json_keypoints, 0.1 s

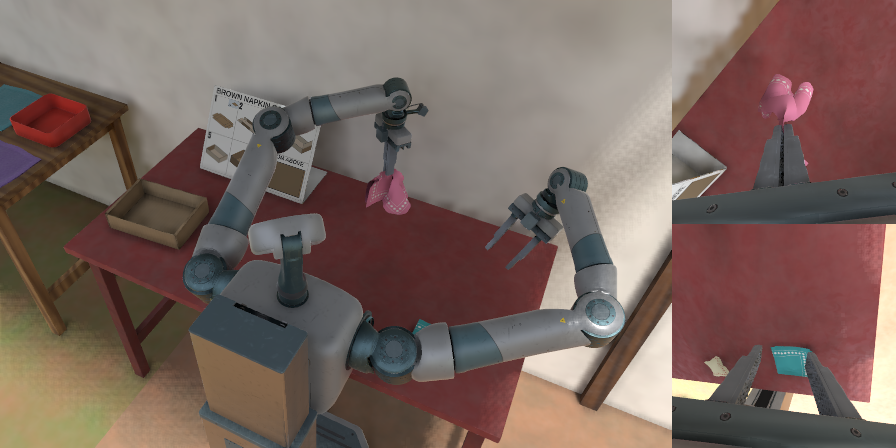R 516 -368 1021, -27 36 -89, -36 -90 -26, 62. L 668 18 1053, 0 0 -100, -62 -79 0, 2. Base. Camera -619 -412 2158, 64 30 -70, 44 -90 2
{"right": {"points": [548.3, -411.7, 1128.5, 530.6, -331.6, 1031.9, 501.2, -404.9, 1011.0]}, "left": {"points": [668.3, 17.5, 1173.3, 661.7, 9.0, 1053.3, 675.1, 26.0, 1053.3]}, "base": [0.0, 0.0, 0.000]}

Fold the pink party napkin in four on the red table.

{"right": {"points": [564.5, -397.9, 1120.6, 545.6, -309.3, 1032.0, 508.6, -378.3, 1008.5]}, "left": {"points": [665.0, 20.8, 1177.6, 660.9, 11.7, 1057.6, 669.8, 29.6, 1057.6]}, "base": [-0.2, 0.0, 0.000]}
